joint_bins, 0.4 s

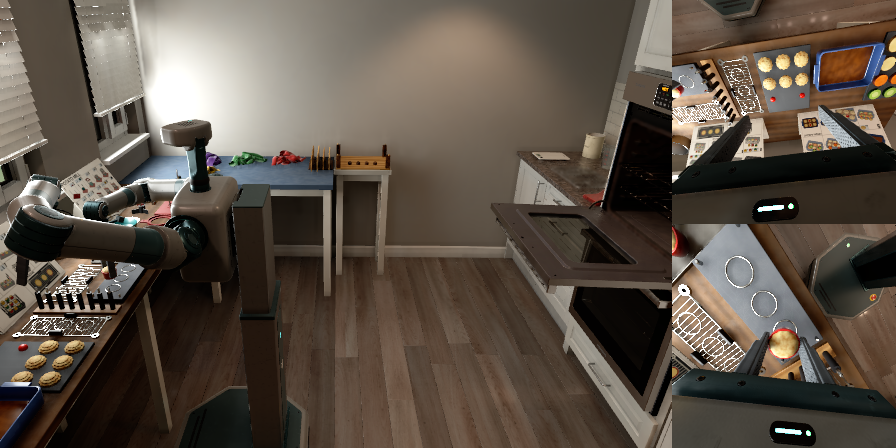R joints 75 37 -78 124 81 -99 40, 488 -143 100, 0 0 -100, -70 72 0, 54. L joints 146 55 -120 132 -74 77 -110, 479 273 356, 33 -1 -94, 1 100 -1, 126. Torso joints 747. Base. Camera -367 1487 1057, -1 -91 -42, -100 1 1

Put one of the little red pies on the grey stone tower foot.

128 127 127 127 128 128 128 103 128 128 128 128 128 128 128 252 128 128 128 128
